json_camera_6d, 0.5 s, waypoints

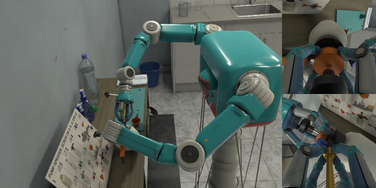R -78 115 1237, -2 98 -21, 32 21 93, 15, tips 0 -14 123, 15 0 123, 0 14 123, -14 0 122. L -81 183 1199, 9 21 97, -71 -67 22, 44, tips 0 28 122, 29 0 122, 0 -29 122, -29 0 122. Base. Camera 981, -8 -84 -53
{"right": {"position": [-0.078, 0.115, 1.237], "rotation": [-0.948, 0.047, 0.313, 0.316, 0.210, 0.925], "gripper": 0.015, "thumb": [0.000, -0.014, 0.123], "index": [0.015, 0.000, 0.123], "middle": [0.000, 0.014, 0.123], "ring": [-0.014, 0.000, 0.122]}, "left": {"position": [-0.081, 0.183, 1.199], "rotation": [-0.698, 0.711, -0.087, -0.710, -0.670, 0.215], "gripper": 0.044, "thumb": [0.000, 0.028, 0.122], "index": [0.029, 0.000, 0.122], "middle": [0.000, -0.029, 0.122], "ring": [-0.029, 0.000, 0.122]}, "base": [0.000, 0.000, 0.000]}

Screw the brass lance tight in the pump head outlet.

{"right": {"position": [-0.078, 0.115, 1.237], "rotation": [-0.986, -0.059, -0.158, -0.167, 0.210, 0.963], "gripper": 0.023, "thumb": [0.000, -0.019, 0.123], "index": [0.020, 0.000, 0.123], "middle": [0.000, 0.019, 0.123], "ring": [-0.019, 0.000, 0.123]}, "left": {"position": [-0.081, 0.183, 1.198], "rotation": [-0.700, 0.710, -0.082, -0.708, -0.674, 0.212], "gripper": 0.030, "thumb": [0.000, -0.001, 0.106], "index": [-0.012, -0.001, 0.095], "middle": [0.002, 0.012, 0.095], "ring": [0.012, -0.001, 0.094]}, "base": [0.000, 0.000, 0.000]}
